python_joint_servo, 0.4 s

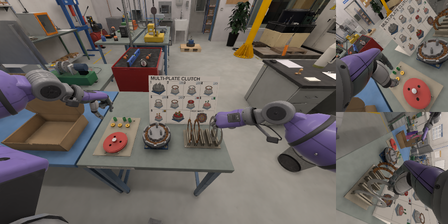R joints 57 54 -58 106 89 -53 -74, 455 -126 1024, 49 10 -86, -22 98 -1, 0, tips 16 41 124, 22 53 125, 9 52 125, -10 41 59. L joints 49 98 -54 120 78 -40 17, 369 381 1073, 0 0 -100, -98 22 0, 22, tips 15 -21 125, 15 -72 126, 6 -43 74, -10 -40 66. Torso joints 539. Base. Head 14 45. Camera 83 19 1437, 69 17 -70, 24 -97 0
right.servo_j([0.993, 0.935, -1.005, 1.852, 1.549, -0.920, -1.298])
right.gripper.move(0.000)
right.move_thumb(0.016, 0.041, 0.124)
right.move_index(0.022, 0.053, 0.125)
right.move_middle(0.009, 0.052, 0.125)
right.move_ring(-0.010, 0.041, 0.059)
left.servo_j([0.848, 1.715, -0.947, 2.095, 1.369, -0.701, 0.297])
left.gripper.move(0.022)
left.move_thumb(0.015, -0.021, 0.125)
left.move_index(0.015, -0.072, 0.126)
left.move_middle(0.006, -0.043, 0.074)
left.move_ring(-0.010, -0.040, 0.066)
torso.move(0.539)
base.move(0.000, 0.000, 0.000)
head.move(0.240, 0.779)

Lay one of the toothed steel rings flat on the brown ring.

right.servo_j([1.114, 0.978, -0.958, 1.983, 1.563, -1.063, -1.301])
right.move_thumb(0.019, 0.070, 0.109)
right.move_index(0.020, 0.040, 0.119)
right.move_middle(0.005, 0.037, 0.116)
right.move_ring(-0.010, 0.043, 0.056)
left.gripper.move(0.021)
left.move_thumb(0.015, -0.021, 0.124)
left.move_index(0.016, -0.073, 0.125)
